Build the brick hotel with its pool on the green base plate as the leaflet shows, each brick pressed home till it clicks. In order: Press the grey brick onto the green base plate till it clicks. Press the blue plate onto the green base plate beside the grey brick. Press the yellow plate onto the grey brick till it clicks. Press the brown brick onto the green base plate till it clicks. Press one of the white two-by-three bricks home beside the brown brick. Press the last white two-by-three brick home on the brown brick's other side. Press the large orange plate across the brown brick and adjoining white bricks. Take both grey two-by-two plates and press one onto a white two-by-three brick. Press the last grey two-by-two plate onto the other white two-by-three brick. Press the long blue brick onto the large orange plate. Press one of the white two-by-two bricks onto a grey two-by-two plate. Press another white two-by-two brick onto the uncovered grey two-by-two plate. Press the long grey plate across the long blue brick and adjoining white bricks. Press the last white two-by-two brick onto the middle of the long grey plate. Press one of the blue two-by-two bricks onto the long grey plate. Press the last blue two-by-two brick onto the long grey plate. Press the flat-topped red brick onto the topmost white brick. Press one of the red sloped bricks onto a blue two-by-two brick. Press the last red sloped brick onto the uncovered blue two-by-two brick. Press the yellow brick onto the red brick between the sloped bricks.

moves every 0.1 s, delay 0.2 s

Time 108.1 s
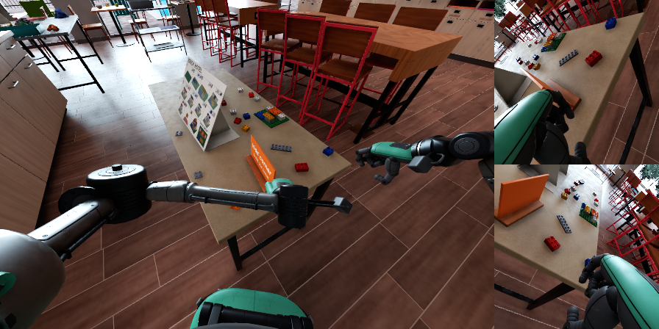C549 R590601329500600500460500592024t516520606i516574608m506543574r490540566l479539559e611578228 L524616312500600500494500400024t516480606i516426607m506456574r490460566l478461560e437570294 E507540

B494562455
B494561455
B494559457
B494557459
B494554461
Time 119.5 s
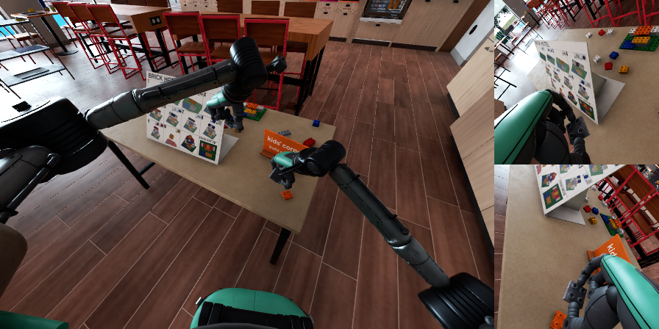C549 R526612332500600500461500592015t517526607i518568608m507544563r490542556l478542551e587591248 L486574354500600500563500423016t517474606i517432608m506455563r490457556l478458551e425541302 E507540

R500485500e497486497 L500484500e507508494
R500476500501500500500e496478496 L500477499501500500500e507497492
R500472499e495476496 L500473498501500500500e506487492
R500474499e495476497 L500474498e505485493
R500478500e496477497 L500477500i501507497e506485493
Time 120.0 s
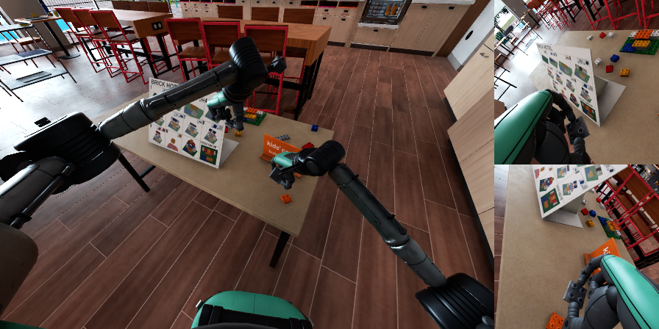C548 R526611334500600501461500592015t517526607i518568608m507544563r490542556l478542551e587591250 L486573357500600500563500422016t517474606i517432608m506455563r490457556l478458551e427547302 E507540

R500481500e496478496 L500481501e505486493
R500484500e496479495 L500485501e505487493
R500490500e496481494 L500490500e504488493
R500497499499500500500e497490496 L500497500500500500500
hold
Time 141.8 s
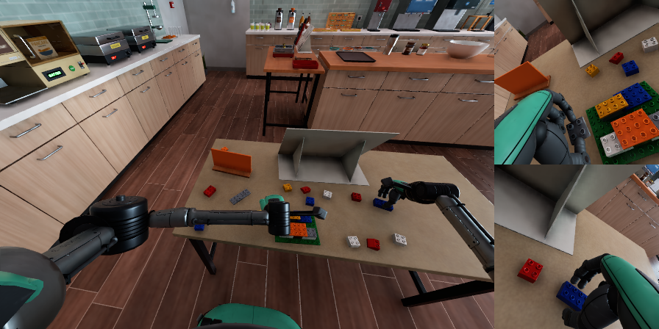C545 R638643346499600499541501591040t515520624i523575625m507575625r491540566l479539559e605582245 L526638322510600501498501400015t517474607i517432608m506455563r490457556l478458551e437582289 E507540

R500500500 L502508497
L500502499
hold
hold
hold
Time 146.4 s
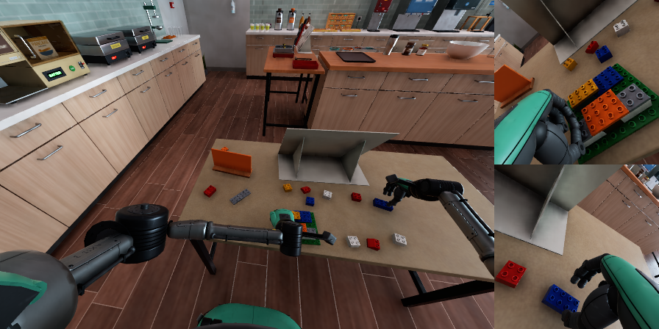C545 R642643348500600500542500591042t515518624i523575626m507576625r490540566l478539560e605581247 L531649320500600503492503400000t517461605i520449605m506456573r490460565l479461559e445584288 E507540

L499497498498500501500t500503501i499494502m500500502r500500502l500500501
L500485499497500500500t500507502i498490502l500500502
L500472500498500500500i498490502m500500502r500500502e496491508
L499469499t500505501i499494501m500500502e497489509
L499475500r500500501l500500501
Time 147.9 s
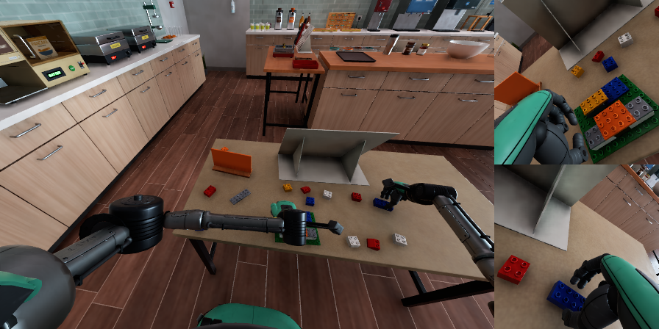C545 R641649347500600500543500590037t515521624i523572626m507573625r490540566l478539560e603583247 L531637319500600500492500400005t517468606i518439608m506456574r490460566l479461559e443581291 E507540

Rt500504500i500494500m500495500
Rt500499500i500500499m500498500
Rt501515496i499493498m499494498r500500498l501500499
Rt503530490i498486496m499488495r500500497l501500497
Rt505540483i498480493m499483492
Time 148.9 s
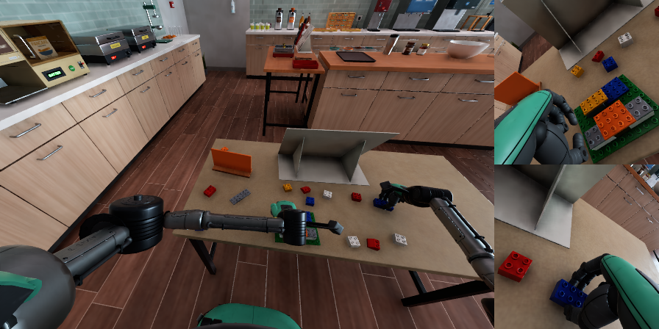C545 R641651347500600500543500590025t515526624i524566625m507567625r490540562l479539556e603583248 L531637319500600500492500400006t517468606i518438608m506456574r490460566l479461559e443581291 E507540

R458484487500495500500 L464488536500481500500t499506500e485492505
R450488484500495500500i498478492r500501497l500501498 L463487538500480500500
R448489484500495501500 L463486538500480501500
R448490484499494501500 L463487537500480501500
R449490484499494501500r499501499l500501499 L463487537500480501500
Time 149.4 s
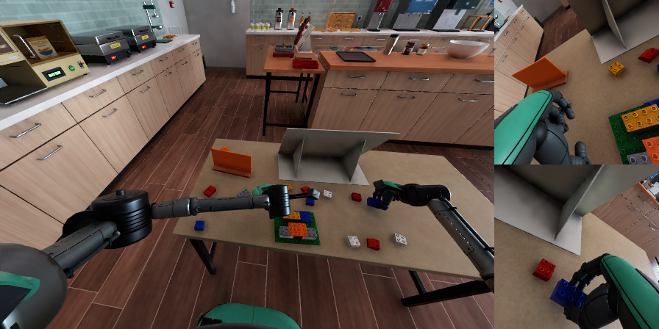C545 R626642342501600500538499593025t515527624i523567626m506567625r491540558l479540553e606585236 L515631335501600500521499402024t516480606i516426608m506456574r490460566l479461559e436578293 E507540

R448491484499494501500 L464488537500481500500e494490506
R448492484499494501500 L465488536501482500500
R448494484499494500500r500502499 L470489530501484501500
R448496484500494500500 L478491522500488501500
R448497484500494500500 L488495512500493500500
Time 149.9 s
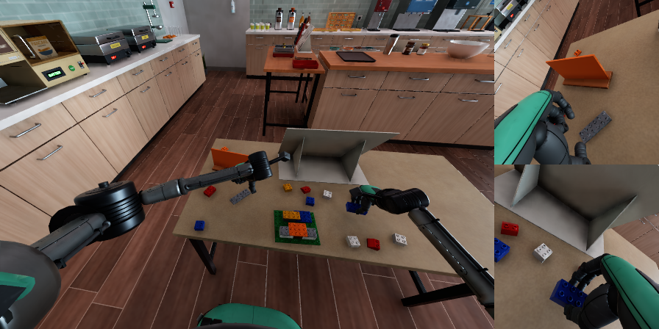C545 R599637334501600500528500596025t515527624i525566626m506567625r490542556l478541551e604588226 L496625354501600500553499415024t516480606i516426608m506456574r490460566l479461559e432573295 E507540

R448498484499494501500
R448499484499495500500 L500500500
R448501483499495500500e488509498
R448502483500494500500
R450502484500494500500
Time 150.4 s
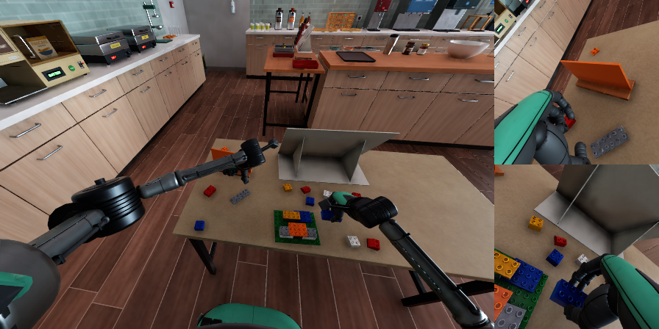C545 R572636325501600500519500598025t515527624i525566626m506567625r490543556l478541551e598593222 L489622360500600500563499422024t516480606i516426608m506456574r490460566l479461559e432572296 E507540

R454503486500495500500
R461504488499496501500
R476508492499497501500
R490511497
R498509499
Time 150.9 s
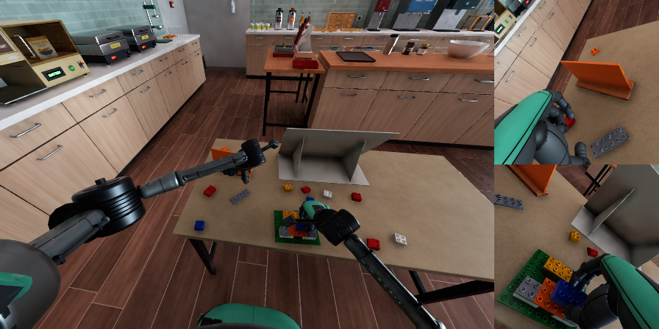C545 R548638318502600499510500600025t515527624i525566626m506567625r490543556l478541551e590598221 L490622360500600500563500422024t516480606i516426608m506456574r490460566l479461559e432572296 E507540

hold
hold
R500500500
hold
R501502499502501501500
R501504499503501502500
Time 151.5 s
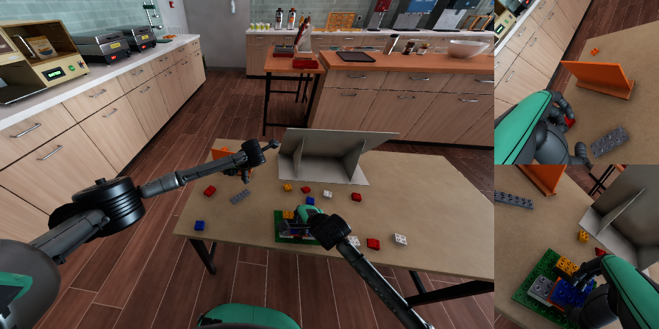C545 R545641317501600499509501600025t515527624i525566626m506567625r490543556l478541551e589599221 L490622360500600500563499422024t516480606i516426608m506456574r490460566l479461559e432572296 E507540

R501504499502501502500
R501504500
hold
hold
R500506499
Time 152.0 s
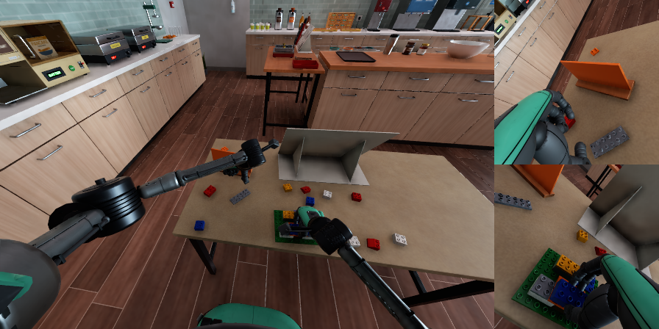C545 R546642317499600502510498599025t515527624i525566626m506567625r490543556l478541551e589599219 L490622360500600500563500422024t516480606i516426608m506456574r490460566l479461559e432572296 E507540

R500511499499500500500
R501514499498500499500
R501518499
hold
R501515498498500500500
Ri497481494l500501500
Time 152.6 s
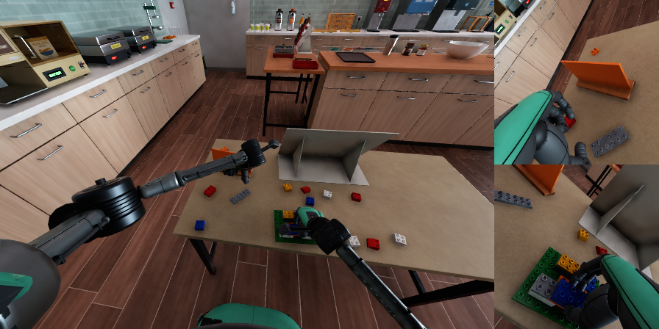C545 R546644318499600502510498599025t515526624i524565625m506566624r490543556l478541551e589599220 L490622360500600500563500422024t516480606i516426608m506456574r490460566l479461559e432572296 E507540

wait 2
R501506497t502521494i498490497m500491497
R501500497t500499500i500499500m500499500l500499500
R501499498i500500499m500500499
Rt500498500i500501500m500501500
Rt500499500i500502500m500502500
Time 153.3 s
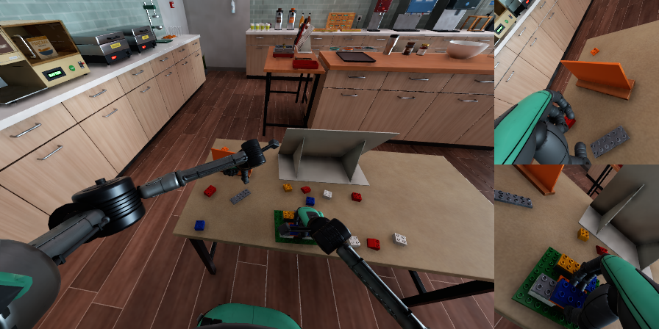C545 R546644317499600501510499599027t515524624i524566625m507566624r490543556l478542551e589599219 L490622360500600500563499422024t516480606i516426608m506456574r490460566l479461559e432572296 E507540

Rt500499499i500503500m500503500
Rt500495500i500507500m500507501r500498504l500500502
Rt500497500r500499503l501499503
Ri499504500m500504501r500498507l501498506
Rt500501500m499500500r500500504
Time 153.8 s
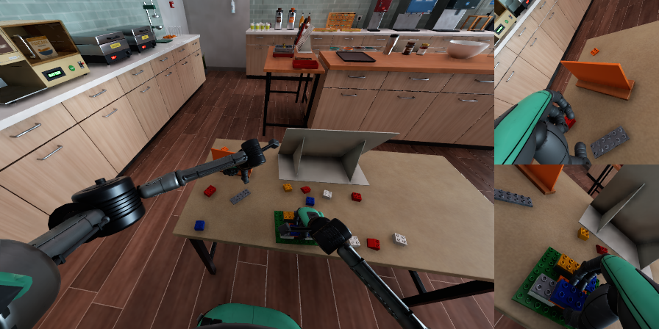C545 R546644316499600500510500599034t515521624i525570625m507570624r490543556l478541551e589599219 L490622360500600500563500422024t516480606i516426608m506456574r490460566l479461559e432572296 E507540

R500497500t501500500i499501500m500501500r500500504l500500503
R502488500m500501500r500500502l500500502
R508480499500499500500r500500502
R524484497l501500502
R541495494499498500500r500499502
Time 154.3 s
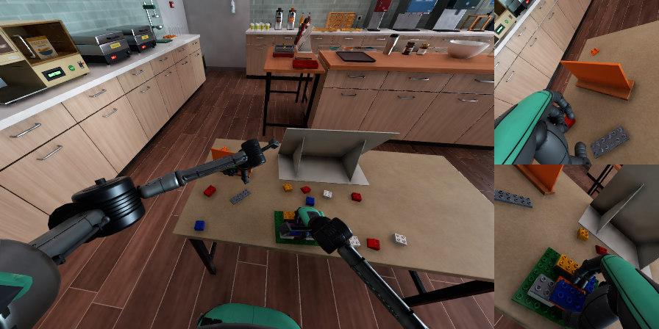C545 R546642316500600500510500599040t515519624i523574625m507575625r490541563l478540557e589599219 L490622360500600500563500422024t516480606i516426608m506456574r490460566l479461559e432572296 E507540

R550503492500497500500e535474483
R551505492500497500500l500500501e535470483
R551507492500498500500
R551507492500498500500
R549507492500498500500
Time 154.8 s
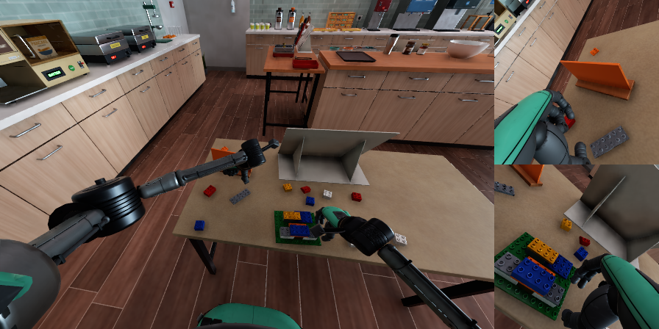C545 R566639313500600500506500600041t515519624i523575625m507575625r490540566l479540559e603588213 L490622360500600500563499422024t516480606i516426608m506456574r490460566l479461559e432572296 E507540

R545506493500498499500
R537505494
R528504496500499500500
R515502498
hold
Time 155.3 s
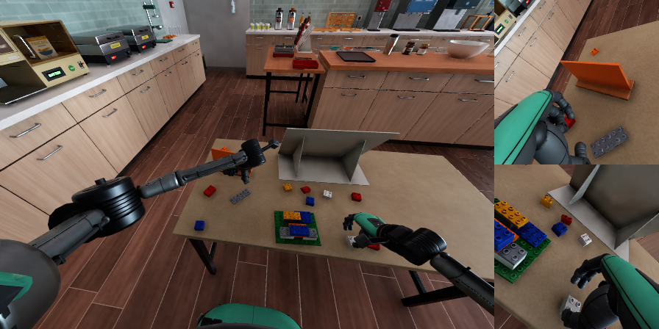C545 R590642310500600500502500600041t515519624i523575625m507575625r490540566l479539560e615573207 L490622360500600500563499422024t516480606i516426608m506456574r490460566l479461559e432572296 E507540

hold
hold
R500510501
R500519502500501500500t500502500i500498500m500498500
R500521501t500504500i500496500m500496500
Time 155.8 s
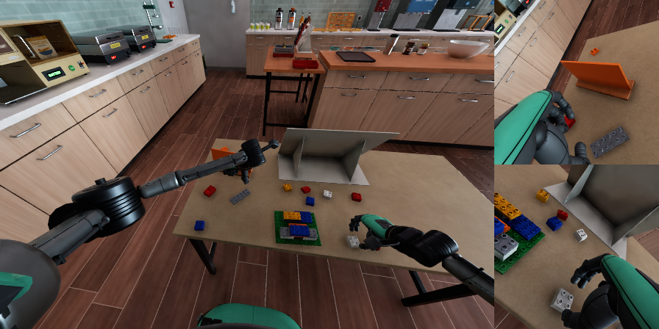C545 R594643309500600500501500600041t515519624i523575625m507575625r490540566l479539560e617571207 L490622360500600500563500422024t516480606i516426608m506456574r490460566l479461559e432572296 E507540

R500516500t500504500m500496500
R500509500t500504500i500496500m500496500
Rt500503500i500496500m500496500
Rt499503500i500496500m500496500
Rt499503500i500496500m500496500
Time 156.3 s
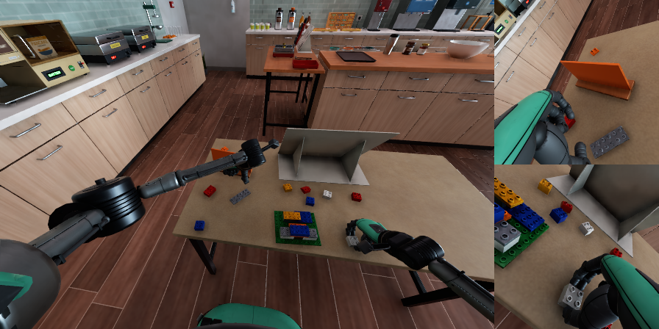C545 R594651310500600500502500600032t516523624i523570625m506570625r490540566l479539560e614576207 L490622360500600500563500422024t516480606i516426608m506456574r490460566l479461559e432572296 E507540

Rt499500500i501500500m499500500
Rt502514497i499494499m499494498r500500499l500500498
Rt503529490i498487496m499488495r500500497
Rt505538484i498482493m500482492l501500497
R499499500t504536485i498481493r500500497
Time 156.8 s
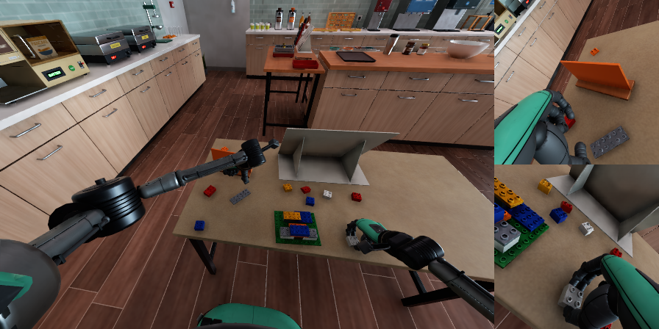C545 R594651310500600500502500600027t515525624i523567625m506568625r490540565l478539559e613576207 L490622360500600500563500422024t516480606i516426608m506456574r490460566l479461559e432572296 E507540

R493491501t504536485i498480493m499481492r500500497l501501498
R483481503500501499500r500500497l501500498
R468478506500502499500r500500497l500500498
R455479508500502499500
R448480509499502499500t504537484r500501497l500500498
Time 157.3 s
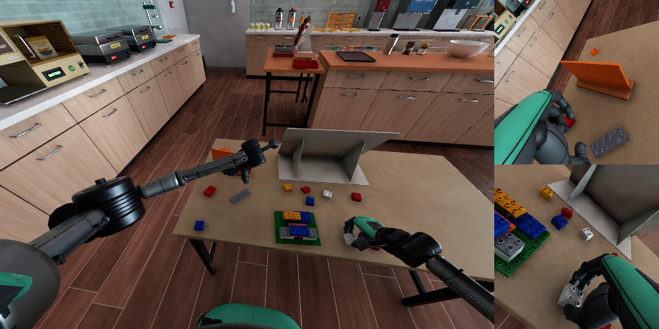C545 R589646311501600500503500600025t515527624i524567625m505567625r490540561l479540555e613576207 L490622360500600500563500422024t516480606i516426608m506456574r490460566l479461559e432572296 E507540

R447480509499502499500
R451485509500502500500l500501498
R459491508500502500500r499501498l500501498
R475502504
R490511501
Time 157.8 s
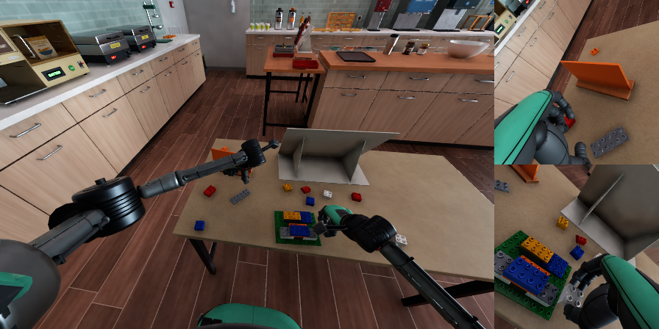C545 R564637315501600499508500600025t515527624i524567625m505567625r490541558l479540553e602590214 L490622360500600500563500422024t516480606i516426608m506456574r490460566l479461559e432572296 E507540

R499511499r500502499l500501499
hold
R500500500
hold
hold
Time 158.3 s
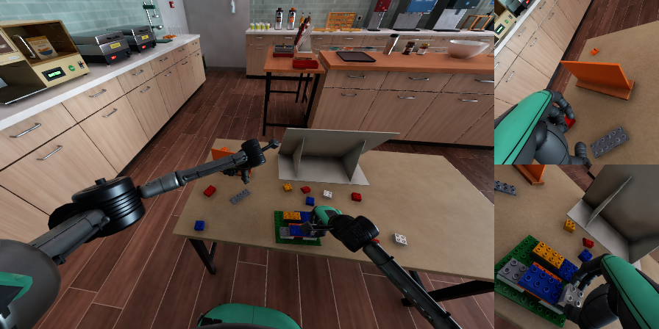C545 R559640316502600499508501600025t515527624i524567625m505567625r490543556l478542551e597594216 L490622360500600500563500422024t516480606i516426608m506456574r490460566l479461559e432572296 E507540

hold
R498503499501499501500
R496506497e503498498
R497506498500499501500e502498499
R499504500
hold
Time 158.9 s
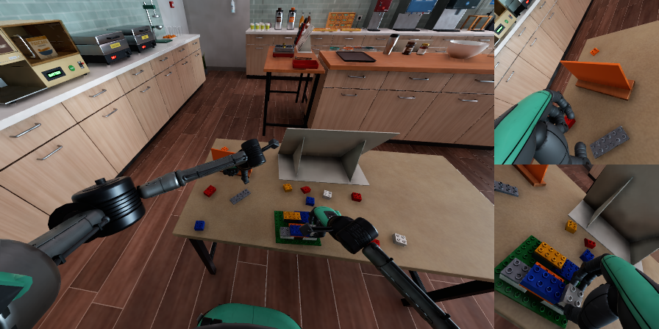C545 R558642315501600500507500600025t515527624i524567625m505567625r490543556l478542551e597594216 L490622360500600500563499422024t516480606i516426608m506456574r490460566l479461559e432572296 E507540

hold
hold
R500504499
R500507499
R501510499499500500500
R501511499
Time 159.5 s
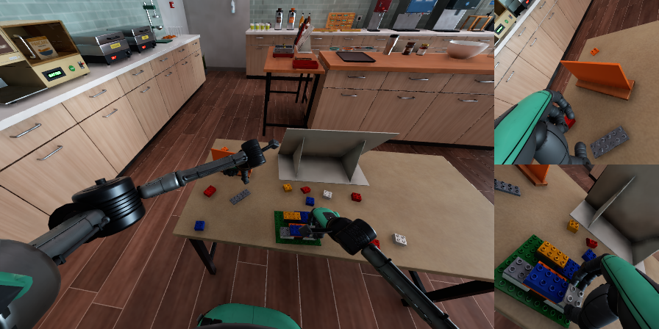C545 R558643316500600500507500600025t515526624i524567625m505567625r490543556l478542551e597594216 L490623360500600500563500422024t516480606i516426608m506456574r490460566l479461559e432572296 E507540

R500509499
hold
hold
R501504499t502520494i499490498m500491497
R501500499t500501500i500500501m500499500
R500499499t500499500i500501500m500501500
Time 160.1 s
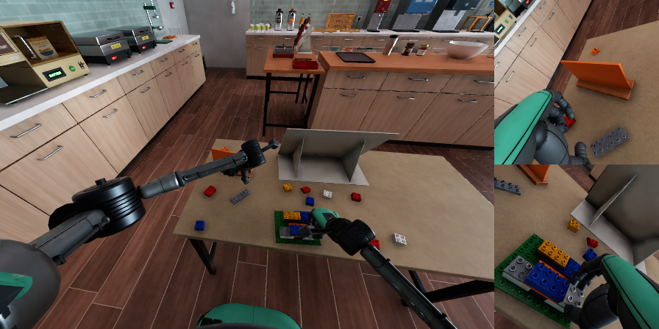C545 R558644316500600500507500600025t515526624i524566625m505566624r490543556l478542551e597594216 L490623360500600500563500422024t516480606i516426608m506456574r490460566l479461559e432572296 E507540

Rt500499500i500501500m500501500
R500500499t500499499i500502499m500502499
Rt500498500i500502500m500502500
Rt500494500i500506500m500506500r500498504l500499503
Rt500495500
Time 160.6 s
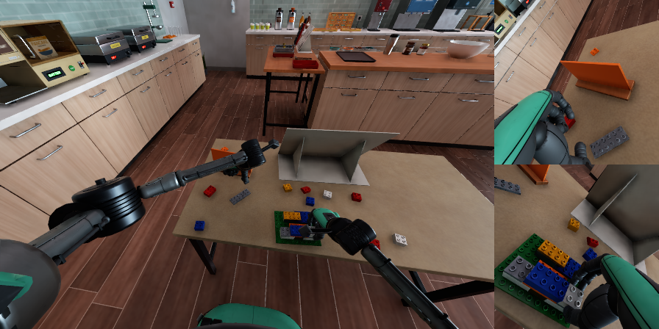C545 R558643315500600499507501600030t515524624i524569625m505569625r490543556l478542551e597594216 L490623360500600500563499422024t516480606i516426608m506456574r490460566l479461559e432572296 E507540

Rt500497500i500503500m501503500r500498507l501498506
Rr500500504l500499503
R500497500t500499500i500501500m501501500r500500504l500500503
R501487502r500500502l500500502
R504477506500501500500r500500502
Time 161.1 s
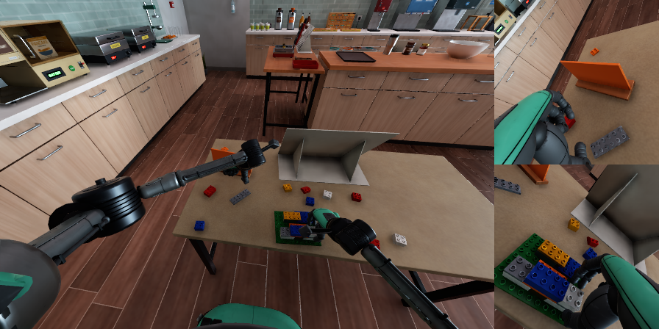C545 R558644315500600499507501600041t515519624i524574625m506574625r490541562l478540556e597594216 L490623360500600500563500422024t516480606i516426608m506456574r490460566l479461559e432572296 E507540

R512476518500505500500r500500502
R521480532500508500500l501500501
R527488541500510500500r500499501
R528495544500511500500r500499501
R529502545500511500500l500499501
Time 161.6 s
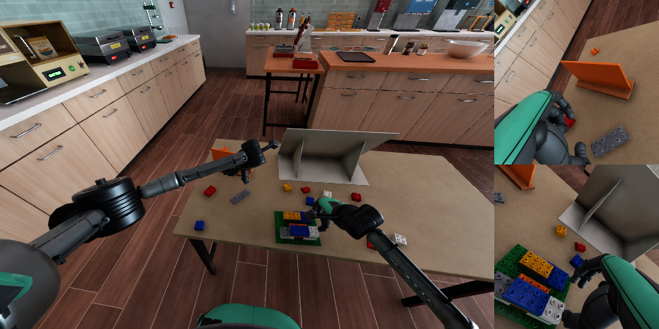C545 R563634322500600499513501599042t515518624i524575625m507576625r490541565l478540558e598594222 L490622360500600500563500422024t516480606i516426608m506456574r490460566l479461559e432572296 E507540

R529506545501510499500
R528510544501510499500
R527513542501511499500
R525514538501510499500
R521513532502508499500
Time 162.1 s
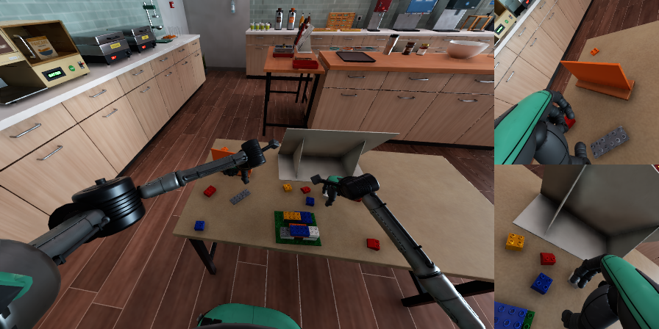C545 R579636348500600499533501594042t515518624i524575625m507576625r490540566l478539560e590594244 L490623360500600500563500422024t516480606i516426608m506456574r490460566l479461559e432572296 E507540

R514512521502505499500
R508511511501503499500
R503507504
hold
hold
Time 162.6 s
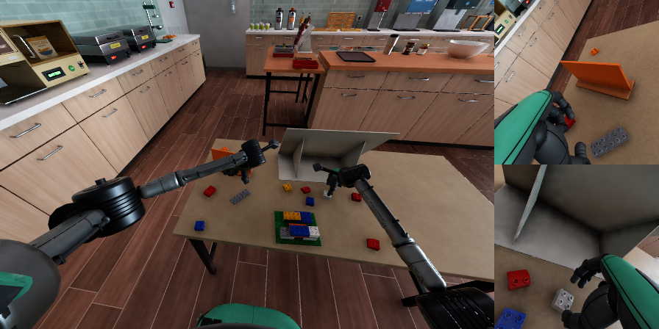C545 R587642360500600499543501590042t515518624i524575625m507576625r490540566l478539560e586593252 L490623360500600500563500422024t516480606i516426608m506456574r490460566l479461559e432572295 E507540

R501511498500501500500
R502520498500502500500t500502500i500497500m500498500
R502522498t500504500i500495500m500496500
R501516500
R500509500t500504500i500495500m500496500
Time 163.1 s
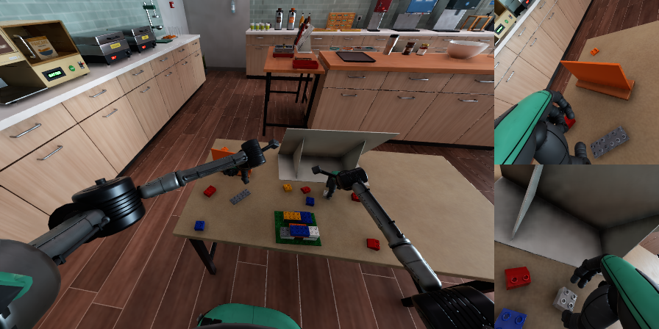C545 R588648359500600499545500590040t515519624i524574625m507575625r490540566l478539560e585593253 L490623360500600500563500422024t516480606i516426608m506456574r490460566l479461559e432572296 E507540

R500502500501500500500t500503500i500495500m500496500
R500500499t500503500i500495500m500496500
Rt500503500i500495500m500496500
Rt500499500i499500500m500496500
Rm500499500
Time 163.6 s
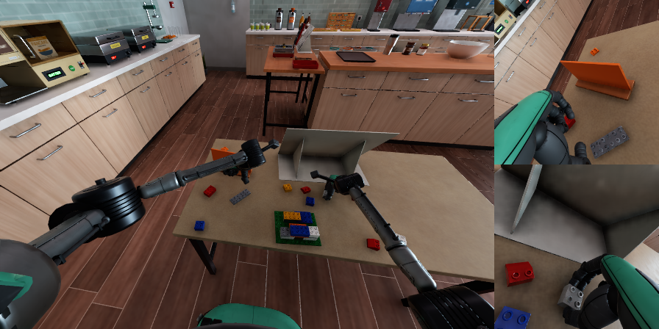C545 R588652359500600500545500589030t515523624i524567625m507569625r490540566l478539560e584594252 L490623360500600500563499422024t516480606i516426608m506456574r490460566l479461559e432572296 E507540

Rt501514497i499492498m499495498r500500499l500501499
Rt503530491i498485496m499489496r500500497l501500497
R499498499t504539484i498480493m499484493
R496487497500499500500t504537485m499483493r500500497l501501497e507499497
R490476493500498500500t504537485i497479492m499482492r500500497l501501497
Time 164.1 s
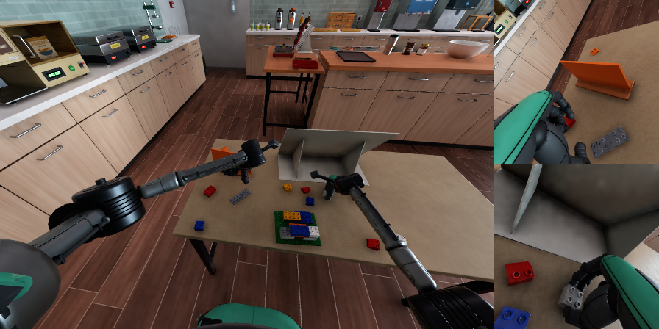C545 R588652359500600500545500589026t515525624i524566625m506566625r490540564l479539558e584594252 L490623360500600500563499422024t516480606i516426608m506456574r490460566l479461559e432572296 E507540

R477473483500495500500r500500497
R464476473499493500500r500500497l500500498
R456478467499491500500
R455479466499491500500r500501497l500500498
R455483466499491500500
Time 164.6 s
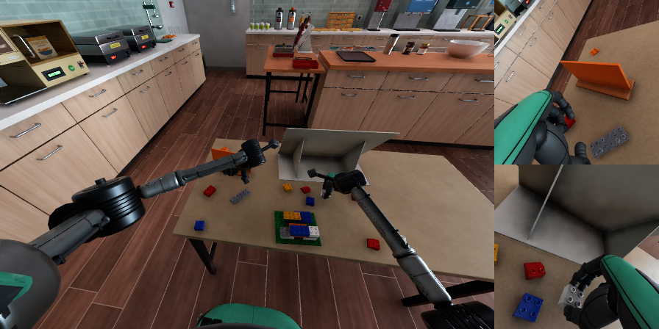C545 R579641353501600500539499592025t515525624i523566625m505566625r490540560l479540554e587595246 L490622360500600500563499422024t516480606i516426608m506456574r490460566l479461559e432572296 E507540

R454487466499491500500
R453491465499490500500r499501498l500501499
R453494464499490500500e497505485
R453498464499490500500e496505486
R454503465499491500500r500502499l500501499e493505486
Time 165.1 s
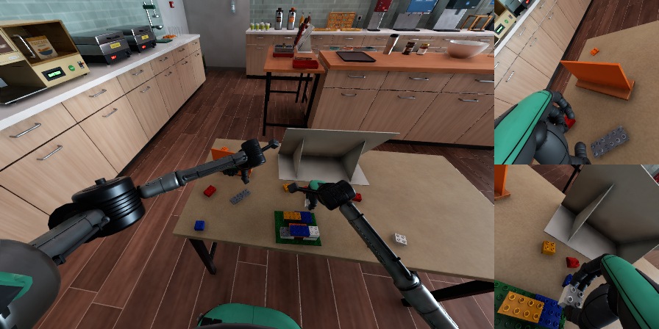C545 R553633333502600500522499598025t515525624i523566625m505566625r490541557l479541552e587599233 L490622360500600500563499422024t516480606i516426608m506456574r490460566l479461559e432572296 E507540

R459509470499492501500
R467515475499493501500
R480518485
R493517495
R499512499
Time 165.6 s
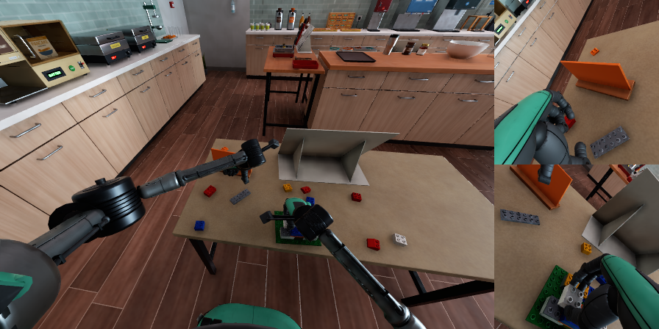C545 R534636319502600500509500600025t515525624i523566625m505566625r490543556l478542551e584601228 L490622360500600500563499422024t516480606i516426608m506456574r490460566l479461559e432572296 E507540

hold
R500500500
hold
hold
hold
hold
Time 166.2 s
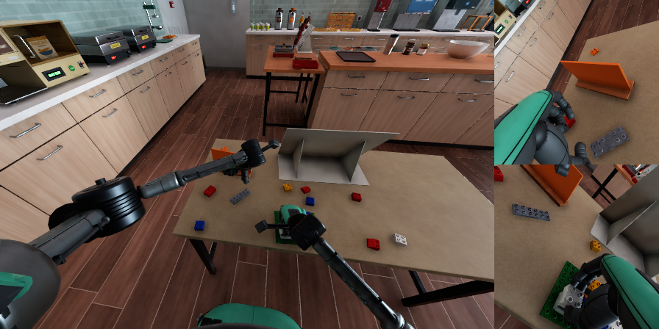C545 R532641317501600499508501600025t515525624i523565625m505566625r490543556l478542551e583602226 L490622360500600500563499422024t516480606i516426608m506456574r490460566l479461559e432572296 E507540

R500499501
hold
R500499500
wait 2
R504502499501500501500
R507504498501501502500
R506504498501501502500
R503503499
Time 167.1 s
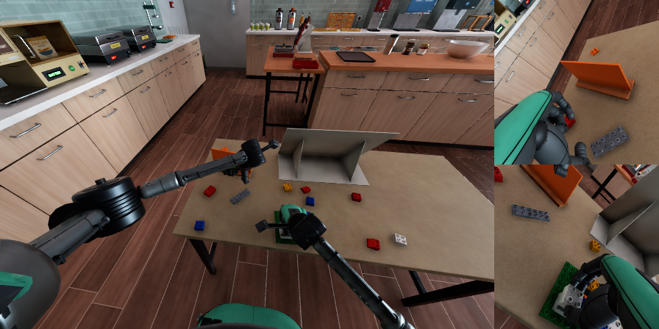C545 R533641317501600500508500600025t515525624i523565625m505566625r490543556l478542551e583601226 L490622360500600500563499422024t516480606i516426608m506456574r490460566l479461559e432572296 E507540

R501502500
hold
hold
R500504500
R500507500
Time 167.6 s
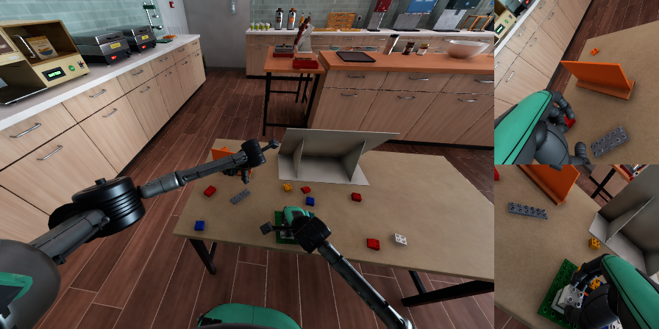C545 R534643317499600501508499600025t515525624i523565625m505566625r490543556l478542551e585601224 L490622360500600500563499422024t516480606i516426608m506456574r490460566l479461559e432572296 E507540

R500509499499500499500
R501511499t503538484m500484493
hold
hold
hold
R501503499t501520494i499489497m500492497 L500511501
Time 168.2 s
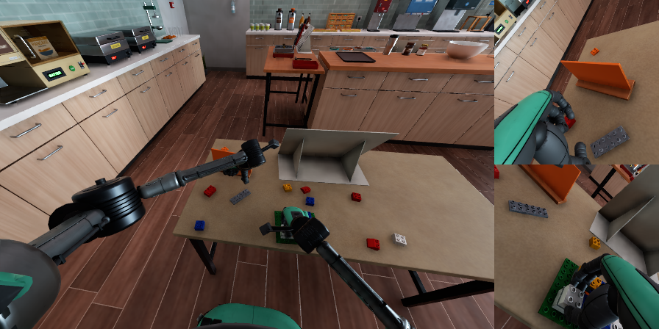C545 R534644318500600501508499600025t514525624i523565625m505566624r490543556l478542551e584601225 L490622360500600500563500422024t516480606i516426608m506456574r490460566l479461559e432572296 E507540

R501499499t500501500i500499500m500499500 L500522501
R501499500499499500500t500499500i500501500m500501500 L500533500
Rt500499500i500501500m500501500 L500537500
Rt500499500i500502500m500502500 L500538499e508509495
Rt500498500i500503500m500502500 L501534499e508507496
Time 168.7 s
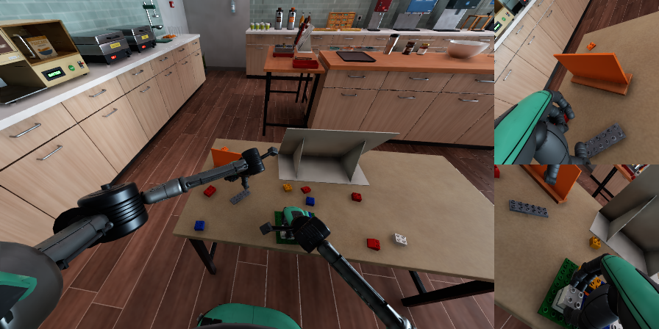C545 R535643317500600499508501600029t514523624i523567625m505567625r490543556l478542551e584601224 L490633360500600499563499422024t516480606i516426608m506456574r490460566l479461559e433575294 E507540

Rt500495500i500506500m500506500r500499504l500499503 L500526500
Rt500497500 L500519500
Rm501504501r500498507l501498506 L500510500
R500497499t501499500i500503500m501503501l500499503
R501487499r500501503l500500503
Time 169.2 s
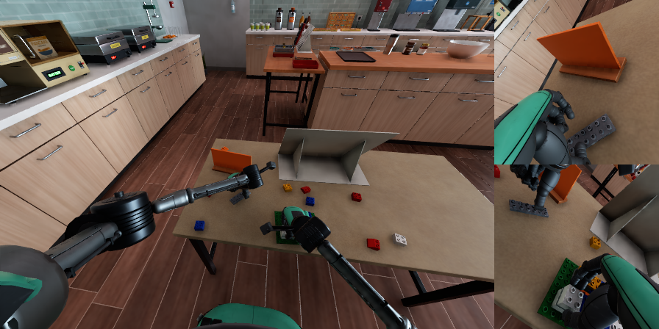C545 R535644317500600500508500600039t514519624i523573625m505573625r490542559l478541554e585601224 L490647360500600499563499422024t516480606i516426608m506456574r490460566l479461559e437579292 E507540

R506477500500501500500m500501500r500500502l500500502
R523476500500502500500r500500502
R540481498500504500500
R551489496500504500500l501500501e532483486
R553495496500505500500r500499501e532480484
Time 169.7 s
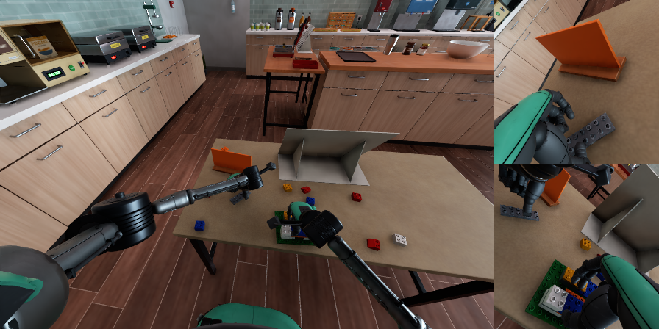C545 R541635317500600500510500600042t515518624i523575625m506575625r490541565l478540558e588600224 L490647360500600500563500422024t516480606i516426608m506456574r490460566l479461559e438579292 E507540

R554498497500505500500
R554499497499505500500l500499501
R555500497499505500500
R555501497500505500500
R555502497500505499500
